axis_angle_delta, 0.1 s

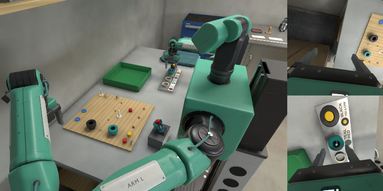R 352 -651 94, -1 0 -100, -100 6 1, 62. L 570 339 279, 1 0 -100, 0 -100 0, 110. Camera 118 619 767, 27 -75 -60, -94 -35 2

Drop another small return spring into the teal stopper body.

right position: 2.2 3.7 0.0; rotation: -0.47 0.86 0.18 0.1
left position: 0.0 0.0 -0.1
